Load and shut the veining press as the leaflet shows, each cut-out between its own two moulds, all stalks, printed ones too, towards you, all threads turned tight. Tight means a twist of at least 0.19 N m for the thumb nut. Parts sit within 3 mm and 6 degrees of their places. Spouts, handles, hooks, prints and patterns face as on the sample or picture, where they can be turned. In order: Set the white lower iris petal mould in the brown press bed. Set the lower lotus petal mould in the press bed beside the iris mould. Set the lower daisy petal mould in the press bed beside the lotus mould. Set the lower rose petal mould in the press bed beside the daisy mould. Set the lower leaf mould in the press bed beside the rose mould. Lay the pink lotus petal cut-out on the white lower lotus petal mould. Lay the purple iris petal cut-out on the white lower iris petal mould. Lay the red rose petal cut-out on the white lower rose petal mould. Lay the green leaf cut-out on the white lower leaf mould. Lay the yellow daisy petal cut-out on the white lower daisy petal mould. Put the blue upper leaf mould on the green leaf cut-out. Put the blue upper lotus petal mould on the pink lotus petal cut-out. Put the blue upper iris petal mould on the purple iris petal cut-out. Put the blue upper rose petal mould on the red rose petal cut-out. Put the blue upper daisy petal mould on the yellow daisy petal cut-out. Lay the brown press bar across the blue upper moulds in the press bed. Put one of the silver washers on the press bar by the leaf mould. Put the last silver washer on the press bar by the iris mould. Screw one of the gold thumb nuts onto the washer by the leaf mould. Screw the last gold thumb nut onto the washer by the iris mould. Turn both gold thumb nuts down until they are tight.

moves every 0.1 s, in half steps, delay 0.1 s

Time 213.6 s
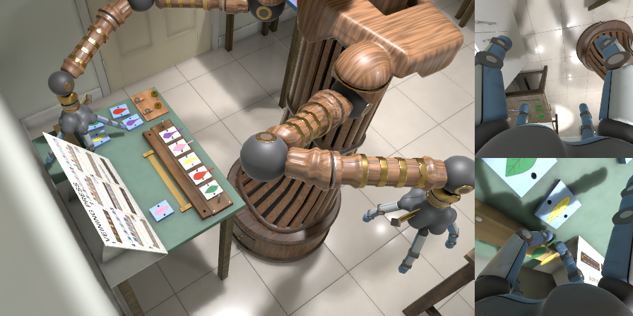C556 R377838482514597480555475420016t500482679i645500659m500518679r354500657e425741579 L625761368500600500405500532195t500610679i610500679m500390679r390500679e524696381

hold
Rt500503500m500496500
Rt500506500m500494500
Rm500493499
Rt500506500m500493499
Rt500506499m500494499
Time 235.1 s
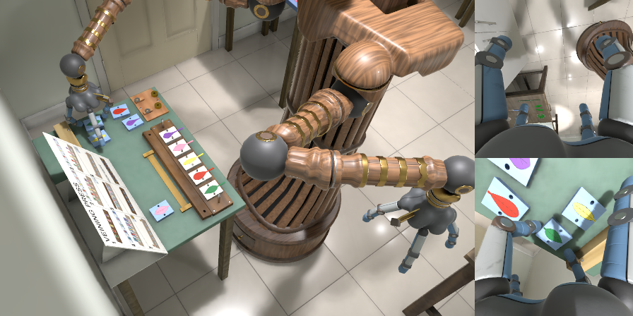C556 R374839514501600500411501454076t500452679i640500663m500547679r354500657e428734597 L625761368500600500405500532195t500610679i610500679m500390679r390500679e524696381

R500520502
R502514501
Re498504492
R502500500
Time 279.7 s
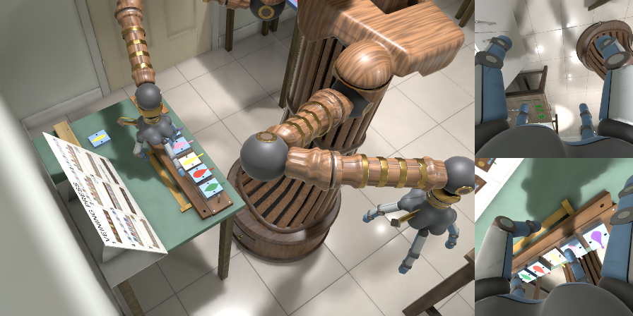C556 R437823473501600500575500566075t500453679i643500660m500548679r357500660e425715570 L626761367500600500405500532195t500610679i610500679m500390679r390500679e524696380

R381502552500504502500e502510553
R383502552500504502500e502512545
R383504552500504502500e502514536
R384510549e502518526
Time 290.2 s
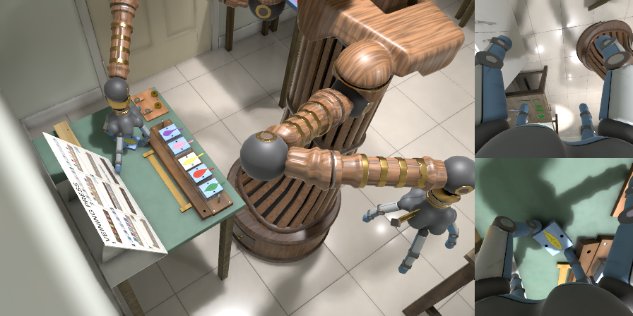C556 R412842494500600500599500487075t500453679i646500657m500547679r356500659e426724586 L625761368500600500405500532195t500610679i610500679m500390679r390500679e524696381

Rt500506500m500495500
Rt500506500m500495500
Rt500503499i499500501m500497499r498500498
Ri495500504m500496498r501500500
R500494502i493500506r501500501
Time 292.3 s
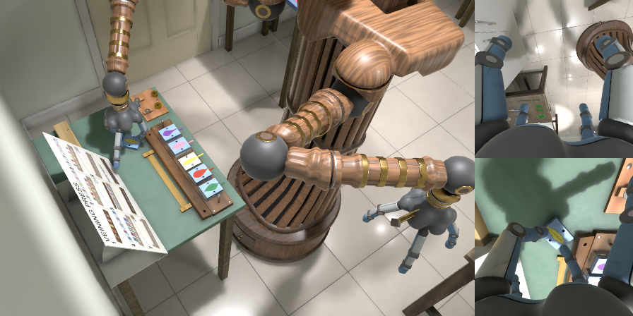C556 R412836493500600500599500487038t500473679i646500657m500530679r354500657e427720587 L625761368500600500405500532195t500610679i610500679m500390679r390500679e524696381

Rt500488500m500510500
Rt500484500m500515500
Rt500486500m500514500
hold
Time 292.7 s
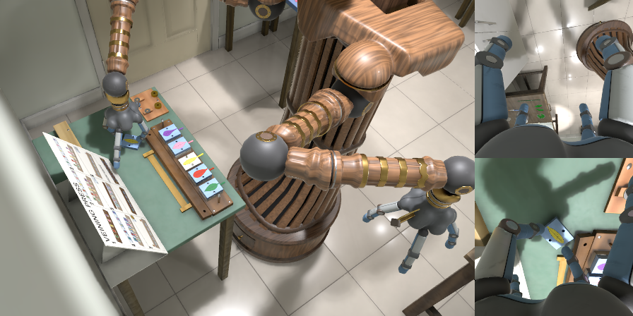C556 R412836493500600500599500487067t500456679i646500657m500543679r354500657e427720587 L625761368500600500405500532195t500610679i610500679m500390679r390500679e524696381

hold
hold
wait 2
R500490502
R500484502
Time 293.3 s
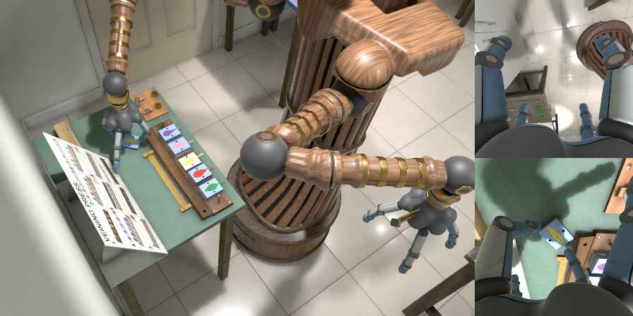C556 R412835493500600500599500487075t500453679i646500657m500547679r354500657e427720587 L625761368500600500405500532195t500610679i610500679m500390679r390500679e524696381

R502488501
hold
hold
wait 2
R510492508500514500500e501488496
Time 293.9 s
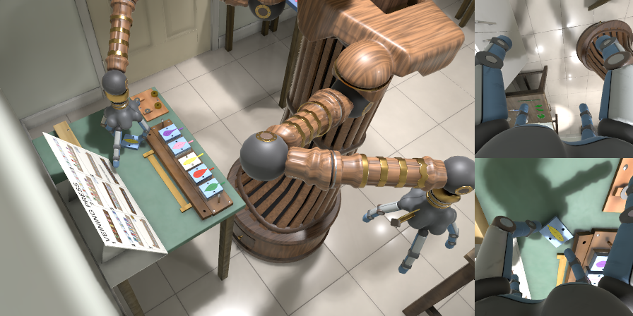C556 R412834493500600500599500487075t500453679i646500657m500547679r354500657e427719587 L625761368500600500405500532195t500610679i610500679m500390679r390500679e524696381

R520486516500530500500
R534486525500554500500
R544490531500574500500e507484521
R544494531500582498500e506484519
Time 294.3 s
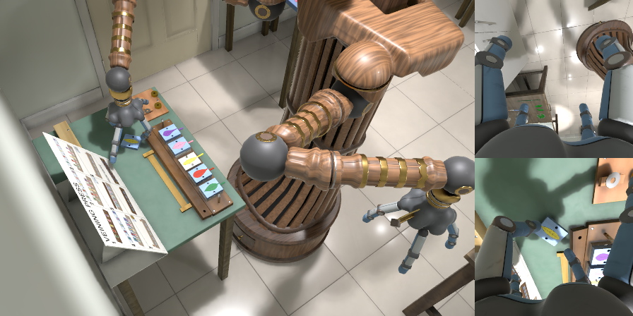C556 R417832497499600500590500457075t500453679i646500657m500547679r354500657e428714591 L625761368500600500405500532195t500610679i610500679m500390679r390500679e524696381

R537494528500584498500
R532496523500584500500
R527498520500586500500e504494509
R522498515500588498500e503494503
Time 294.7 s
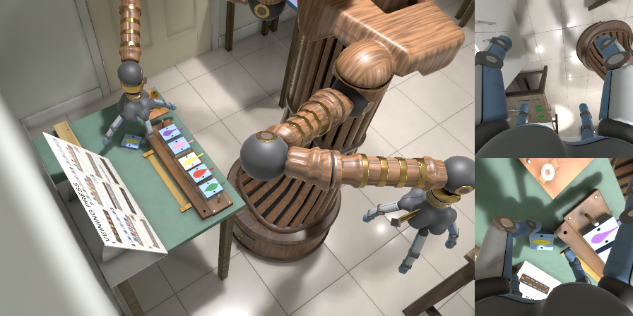C556 R425831503499600500547500412075t500453679i646500657m500547679r354500657e430712596 L625761368500600500405500532195t500610679i610500679m500390679r390500679e524696381

R517498510500590498500e501502504
R510498506500592498500e500506500
R502500501500592500500e498510499
R495500497500594500500e497510495
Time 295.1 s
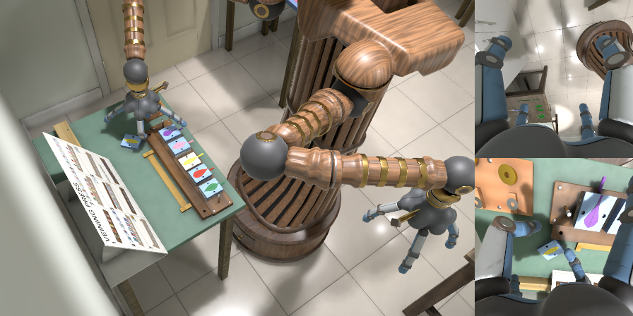C556 R428831504500600500480500402075t500453679i646500657m500547679r354500657e430712597 L625761368500600500405500532195t500610679i610500679m500390679r390500679e524696381

R488500491500598500500
R480502484500600500500e493510485
R470502478500600500500e492508473
R463504474500598500500e491512469
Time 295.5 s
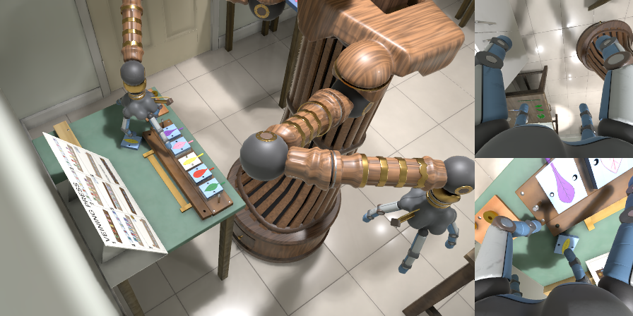C556 R424831502500600500418500442075t500453679i646500657m500547679r354500657e429713593 L625761368500600500405500532195t500610679i610500679m500390679r390500679e524696381

R461506472498590500500e491518469
R461508472498578500500e491516469
R470512478498556500500e491520471
R482512486499534502500
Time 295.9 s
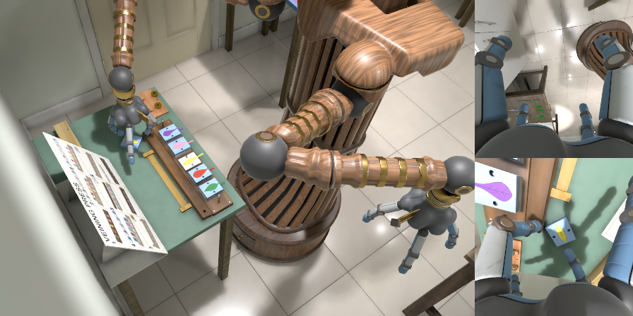C556 R415833495501600500400501503075t500453679i646500657m500547679r354500657e427717588 L625761368500600500405500532195t500610679i610500679m500390679r390500679e524696381

R492508494500516502500
R498502500
hold
hold
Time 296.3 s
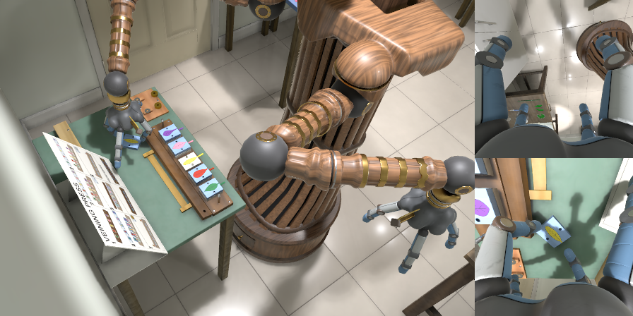C556 R413835494500600501401500514075t500453679i646500657m500547679r354500657e427718586 L625761368500600500405500532195t500610679i610500679m500390679r390500679e524696381

R500510502
R500522502498500500500
R502526501
R502524501
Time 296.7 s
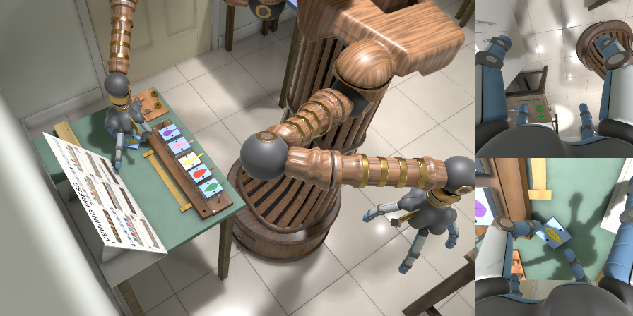C556 R413838494500600500401500514075t500453679i646500657m500547679r354500657e426721586 L625761368500600500405500532195t500610679i610500679m500390679r390500679e524696381

R500520502
R500514502
R502506501
hold
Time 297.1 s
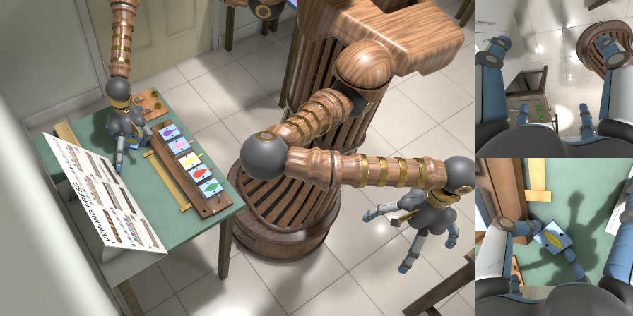C556 R413842494500600500401500514075t500453679i646500657m500547679r354500657e426723586 L625761368500600500405500532195t500610679i610500679m500390679r390500679e524696381

hold
hold
Rt500505500m500495500
hold
Rt500505500m500495500
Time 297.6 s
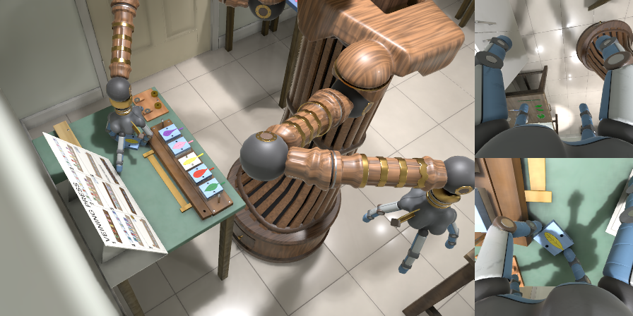C556 R414842494500600500401500514068t500456679i646500657m500544679r354500657e426723586 L625761368500600500405500532195t500610679i610500679m500390679r390500679e524696381

Rt500505500m500495500
Rt500501500m500499500
Rt500502499i497500503m500496498r502500502
R500492502i495500504r503500503
R500480502t500504499i494500505m500495499r504500504
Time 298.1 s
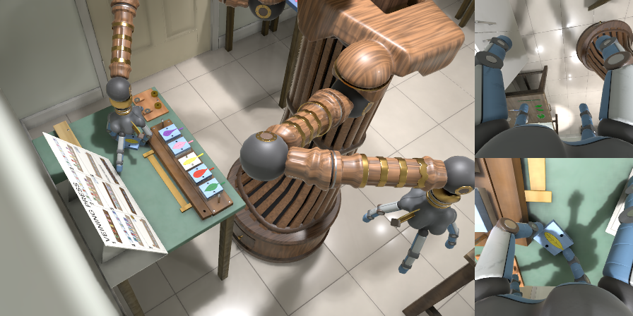C556 R413842494500600500401500514065t500458679i643500660m500542679r356500659e426723586 L625761368500600500405500532195t500610679i610500679m500390679r390500679e524696381

R500470502i494500505r505500504e501480498
R502468501i495500504r507500505
R502476501t500503499i495500504r506500505
hold
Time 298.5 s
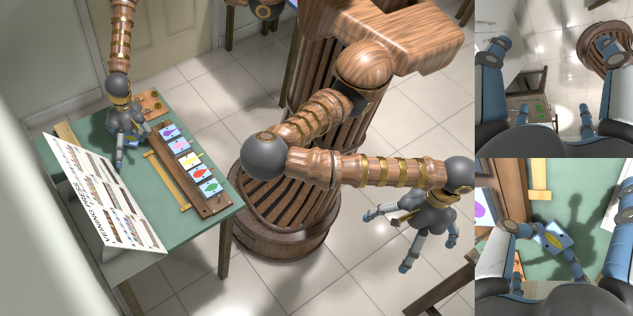C556 R413836494500600500401500514064t500459679i637500665m500542679r363500664e427719587 L626761368500600500405500532195t500610679i610500679m500390679r390500679e524696381

R500498502
hold
R502498501
hold
hold
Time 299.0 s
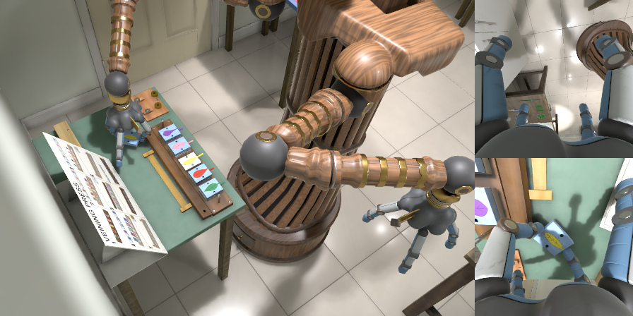C556 R414836494500600500401500514064t500458679i635500666m500542679r364500666e427719587 L625761368500600500405500532195t500610679i610500679m500390679r390500679e524696381

R502498501
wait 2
R508482498500488500500
R515468494500474500500
R526464490500450500500e501482496
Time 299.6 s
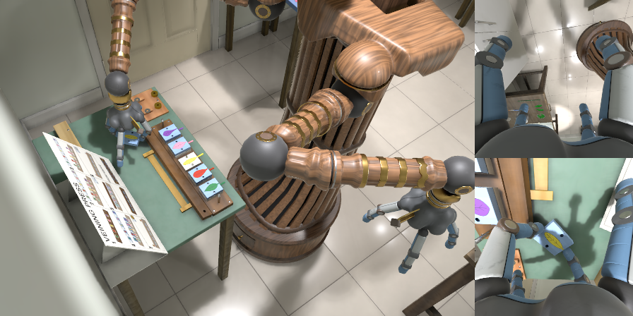C556 R415833493500600500400500508064t500458679i635500666m500542679r364500666e427717587 L625761368500600500405500532195t500610679i610500679m500390679r390500679e524696381

R538466487500428500500e501480485
R545472483500412500500e499490486
R549480481500406500500e498496482
R549486481500404500500e497498478
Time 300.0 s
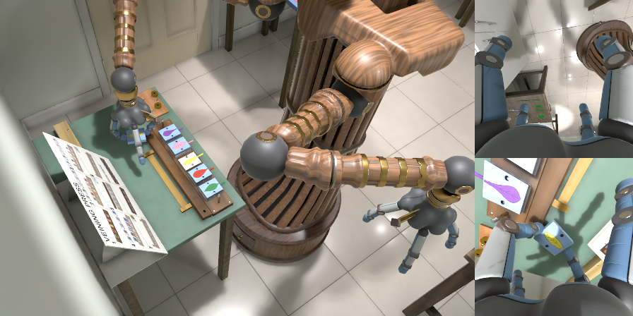C556 R423827490500600499412500453064t500458679i635500666m500542679r364500666e427713585 L626761368500600500405500532195t500610679i610500679m500390679r390500679e524696381

R551488480500404500500e497500476
R551490480500404500500e496502474
R549492482502404500500e496504472
R551494482502404500500e496504472
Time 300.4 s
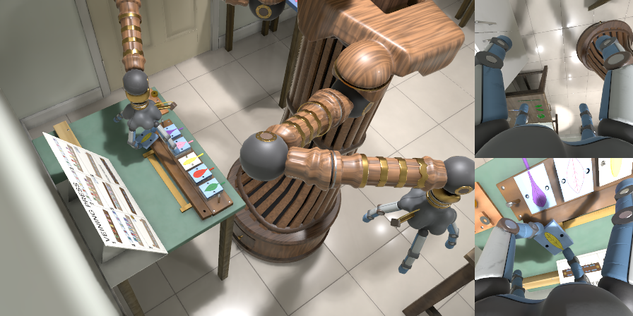C556 R434825485500600500466500406064t500458679i635500666m500542679r364500666e427713580 L625761368500600500405500532195t500610679i610500679m500390679r390500679e524696381

R551494480500404498500e496506472
R549496481500404498500e497502468
R549498482500406500500e497504468
R549498482500406500500e497506468
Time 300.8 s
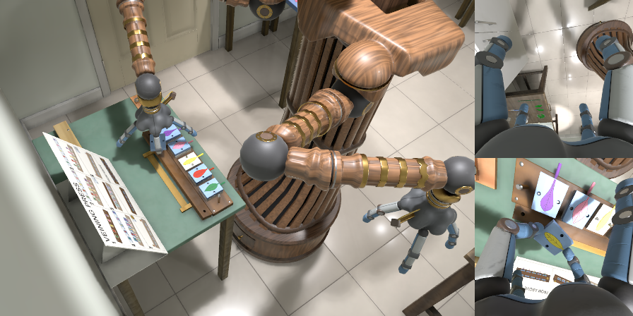C556 R444824481500600500538500408064t500458679i635500666m500542679r364500666e426713574 L625761368500600500405500532195t500610679i610500679m500390679r390500679e524696381

R551498480500404500500e496506466
R551498482500404500500e498504464
R551500482500404500500e499502461
R549502482498404500500e500504463
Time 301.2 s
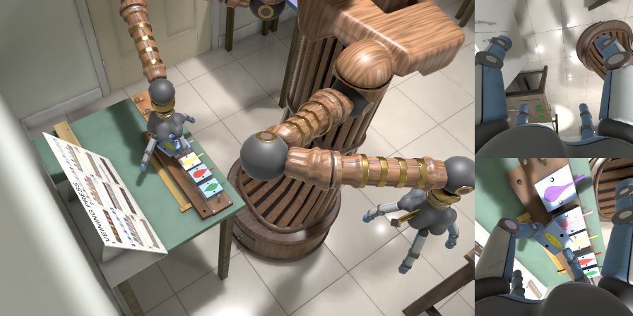C556 R455824476500600501590500457064t500458679i635500666m500542679r364500666e426713566 L625761367500600500405500532195t500610679i610500679m500390679r390500679e524696381

R549504482500404498500e501508459
R547506483500406498500e501512459
R545508483498410500500e503510458
R540512487498424500500e503512460
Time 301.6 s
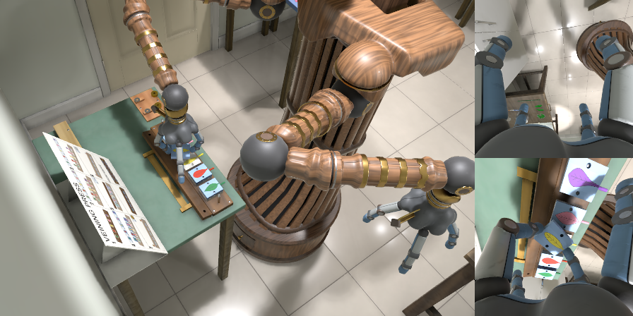C556 R465825472500600500596500528064t500458679i635500666m500542679r364500666e426714557 L626761367500600500405500532195t500610679i610500679m500390679r390500679e524696381

R531516491500442500500e501516469
R519518496500466498500e500516482
R510518500500484498500e498516492
R502510501
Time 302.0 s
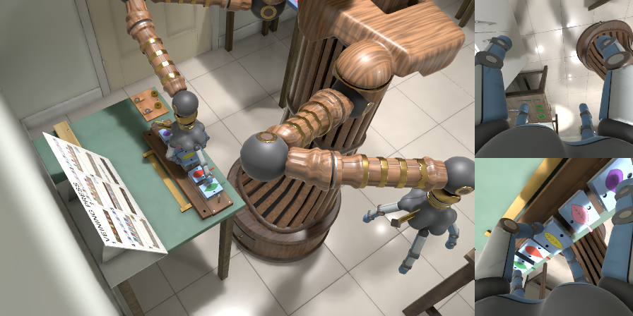C556 R471829469500600501579499561064t500458679i635500666m500542679r364500666e426717553 L626761367500600500405500532195t500610679i610500679m500390679r390500679e524696381

hold
R501498504498500500500
hold
R500498502
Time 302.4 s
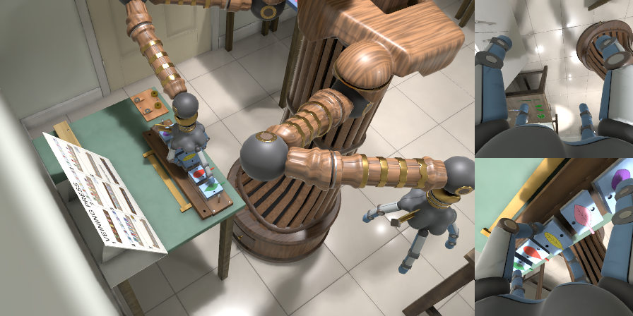C556 R471830469500600500578500563064t500458679i635500666m500542679r364500666e426717553 L625761367500600500405500532195t500610679i610500679m500390679r390500679e524696381

hold
hold
hold
R499500502
hold
